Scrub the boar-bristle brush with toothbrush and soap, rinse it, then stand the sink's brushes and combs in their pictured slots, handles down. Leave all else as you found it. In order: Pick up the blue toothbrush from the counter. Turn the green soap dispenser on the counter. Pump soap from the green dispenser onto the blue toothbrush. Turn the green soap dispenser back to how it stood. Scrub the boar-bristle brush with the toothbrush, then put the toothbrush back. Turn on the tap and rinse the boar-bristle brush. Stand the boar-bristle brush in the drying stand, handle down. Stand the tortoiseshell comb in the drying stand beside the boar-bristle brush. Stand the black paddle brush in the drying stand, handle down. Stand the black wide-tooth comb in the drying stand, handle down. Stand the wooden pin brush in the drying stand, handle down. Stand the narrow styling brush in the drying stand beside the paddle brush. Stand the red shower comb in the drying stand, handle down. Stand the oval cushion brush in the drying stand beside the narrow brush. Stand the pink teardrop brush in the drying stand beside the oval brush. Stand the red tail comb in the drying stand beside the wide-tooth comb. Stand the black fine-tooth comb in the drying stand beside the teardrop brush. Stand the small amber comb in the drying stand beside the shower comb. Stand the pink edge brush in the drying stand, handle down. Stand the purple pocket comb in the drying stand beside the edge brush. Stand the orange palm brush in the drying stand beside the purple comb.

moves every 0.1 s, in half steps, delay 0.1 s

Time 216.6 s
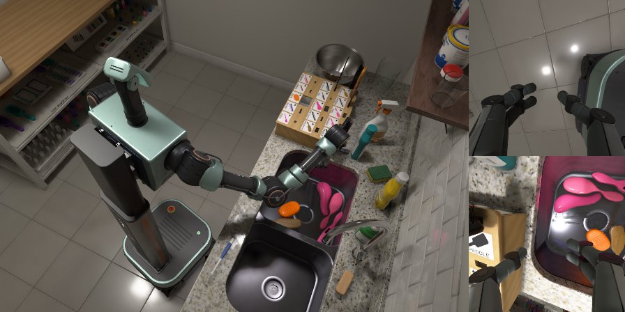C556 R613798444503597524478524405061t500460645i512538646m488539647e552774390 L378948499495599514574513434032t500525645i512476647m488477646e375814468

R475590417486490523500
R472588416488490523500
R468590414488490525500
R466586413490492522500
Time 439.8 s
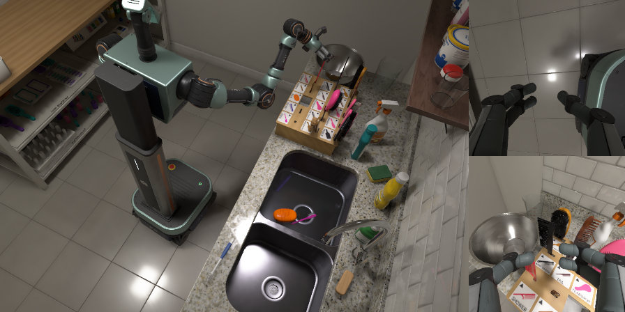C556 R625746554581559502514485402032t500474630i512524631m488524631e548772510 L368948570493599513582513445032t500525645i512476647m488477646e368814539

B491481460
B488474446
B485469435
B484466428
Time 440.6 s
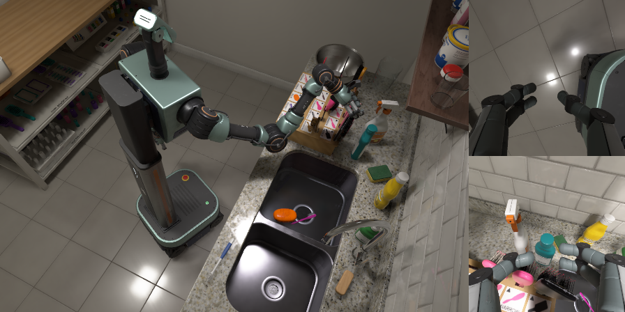C556 R644746464577559476482485403032t500474630i512524631m488524631e557772452 L405948563497599515560514421032t500525645i512476647m488477646e394814534

B492485466
B497493484
hold
hold
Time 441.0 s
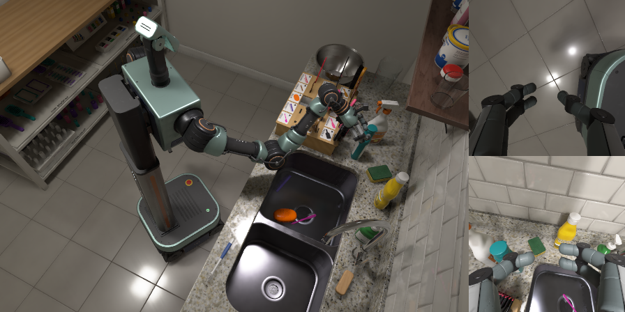C556 R644746440575559470474485405032t500474630i512524631m488524631e556772432 L414948558499599515553514417032t500525645i512476647m488477646e403814530

hold
hold
hold
hold
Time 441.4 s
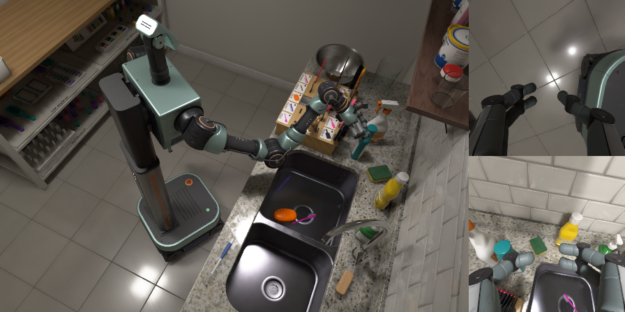C556 R644746442575559470474485405032t500474630i512524631m488524631e556772433 L414948559499599515554513417032t500525645i512476647m488477646e403814531

hold
hold
R502522489499498508500
R506550477499496518500
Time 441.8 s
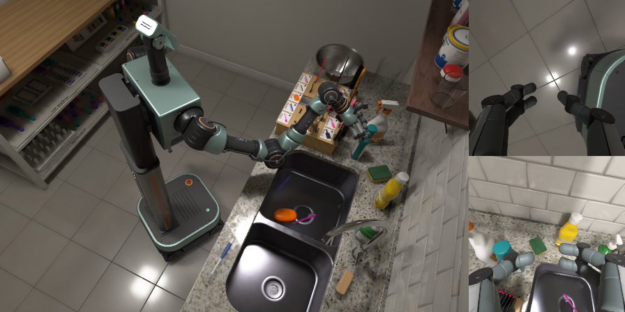C556 R644746442575559470474485405032t500474630i512524631m488524631e556772432 L414948559499599515554513417032t500525645i512476647m488477646e403814530

R509582462497492529500
R509602458498490533500
R502618457497488537500
R491620463497486537500
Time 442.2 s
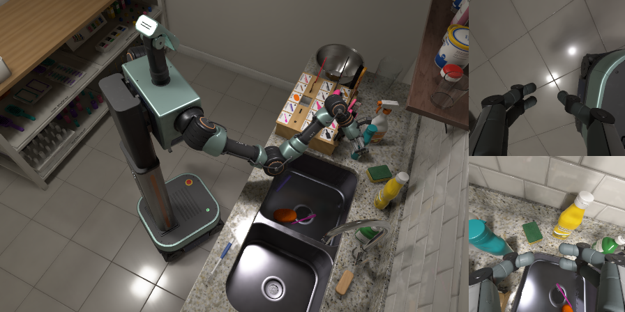C556 R646765434563573473483479404032t500474630i512524631m488524631e555773424 L414948559499599515554513417032t500525645i512476647m488477646e403814530

R482620467496484535500
R474616468496484533500
R470616467498484535500
R468616467500482535500
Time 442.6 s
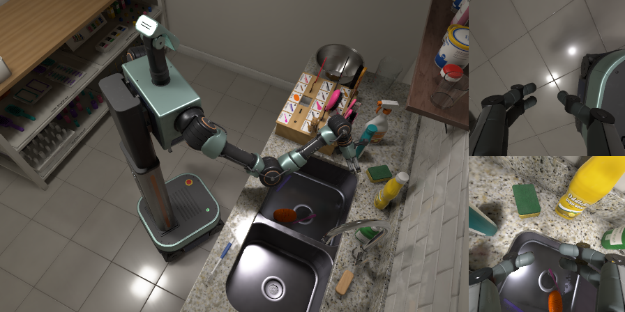C556 R642790427545586477499474403032t500474630i512524631m488524631e551777415 L414948559499599515554513417032t500525645i512476647m488477646e403814530

R465616466502482534500
R461616464504484532500
R459612465505484530500
R457614463507484529500
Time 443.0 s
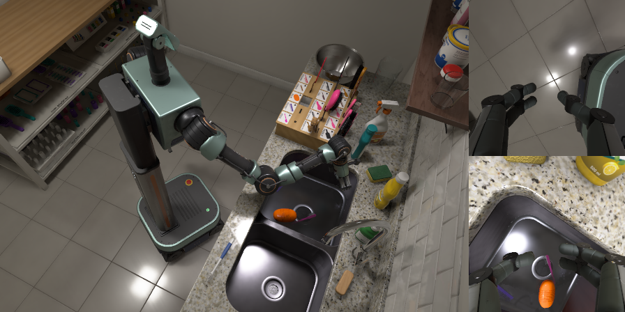C556 R634815421526595483517478404032t500474630i512524631m488524631e547780407 L414948559499599515554513417032t500525645i512476647m488477646e403814530

R455612464511486526500
R450614462513486524500
R448610463512486520500
R448604463511488518500
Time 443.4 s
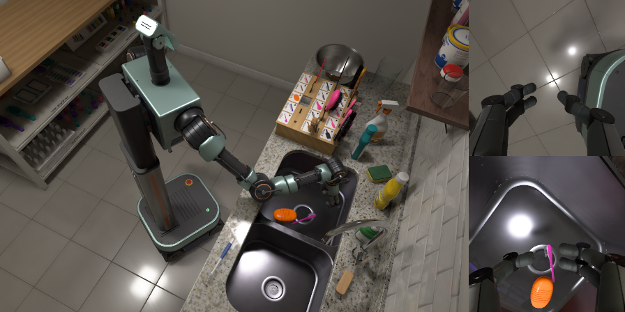C556 R626836414511599491529488405032t500474630i512524631m488524631e542783400 L414948559499599515554513417032t500525645i512476647m488477646e403814530

R456588469511492514500
R465566476508494511500
R479532487
R489510496502498502500
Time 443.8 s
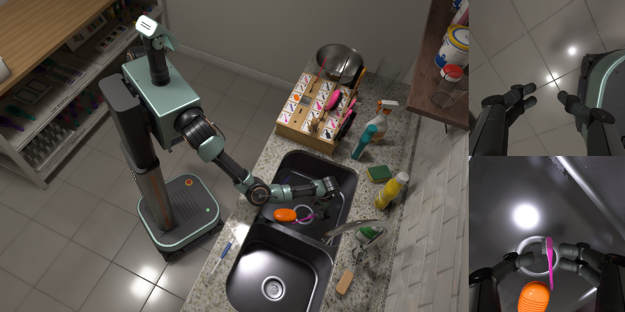C556 R616856408500600499536500407032t500474630i512524631m488524631e538786397 L414948559499599515554514417032t500525645i512476647m488477646e403814530

hold
hold
hold
hold
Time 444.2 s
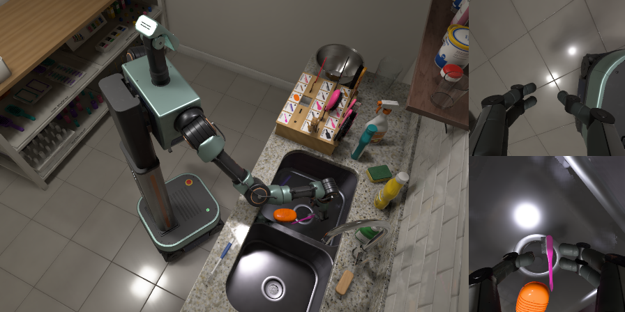C556 R616856407500600500536500407032t500474630i512524631m488524631e538786397 L414948559499599515554513417032t500525645i512476647m488477646e403814530

hold
R498496502
hold
hold
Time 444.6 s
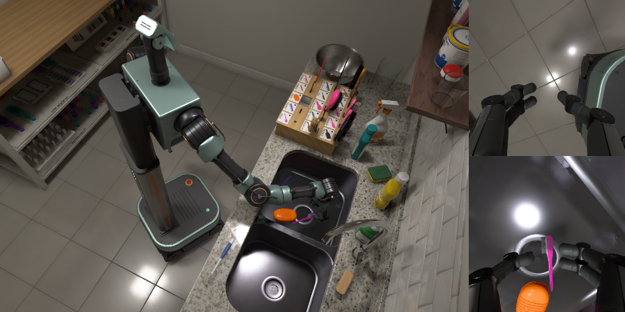C556 R616856408500600500536500407032t500474630i512524631m488524631e538786397 L414948559499599515554513417032t500525645i512476647m488477646e403814530

hold
R498516500
R496534501
R496548501
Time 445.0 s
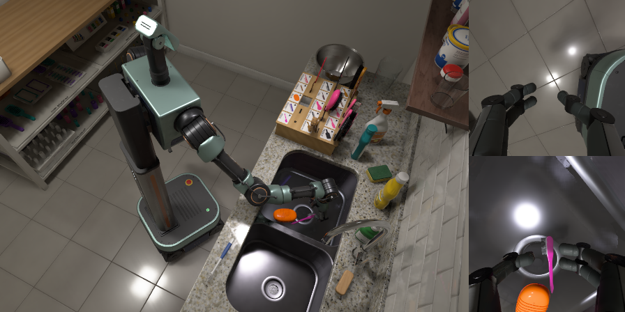C556 R615859408500600500536500407032t500474630i512524631m488524631e538786397 L414948559499599515554513417032t500525645i512476647m488477646e403814530

R498548500
R498540500500500498500
R498524500
R498508500
